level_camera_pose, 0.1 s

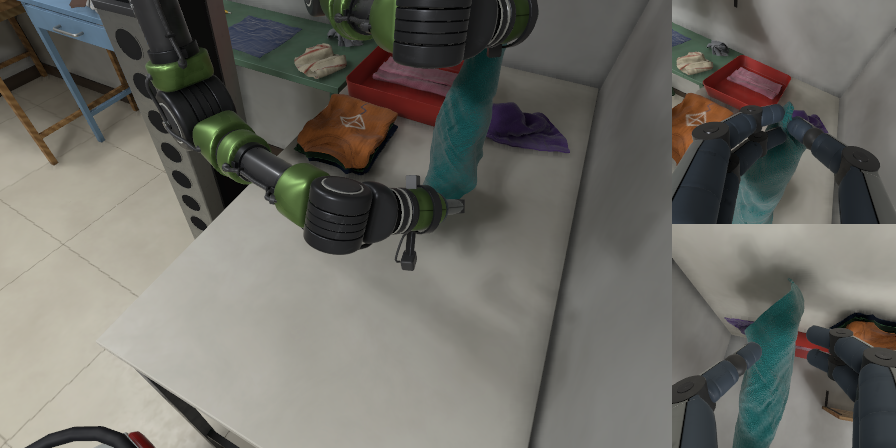R 148 472 450, 36 64 68, -93 26 24, 40, tips 0 -29 145, 12 28 146, -12 28 146. L 221 242 598, 26 38 89, 96 -19 -19, 1, tips 0 12 145, 12 -8 145, -12 -4 146. Base. Camera 659, 0 76 65, 100 0 0
R537618362536564568407526524040t500500500i500500500m500500500 L555561399526538589596481481001t500500500i500500500m500500500 B500500500

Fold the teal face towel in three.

R537618363536564568407526525039i500499501 L555560399525538589596481481000t500489496i500506498m500508496
